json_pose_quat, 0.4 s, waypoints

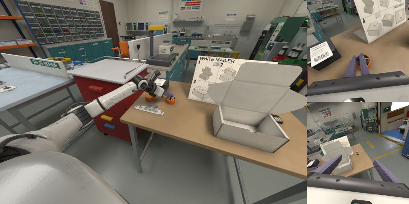R 398 -370 329, 92 10 -38, -6 -92 -39, 128. L 700 309 53, 78 -25 -57, -31 -95 0, 13. Base. Head 35 36. Camera 142 50 427, 67 46 -59, 57 -82 0
{"right": {"position": [0.398, -0.370, 0.329], "rotation": [0.148, -0.819, 0.135, -0.538], "gripper": 0.128}, "left": {"position": [0.700, 0.309, 0.053], "rotation": [0.072, 0.875, -0.139, 0.458], "gripper": 0.013}, "base": [0.000, 0.000, 0.000], "head": [0.604, 0.626]}

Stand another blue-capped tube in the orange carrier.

{"left": {"gripper": 0.028}}
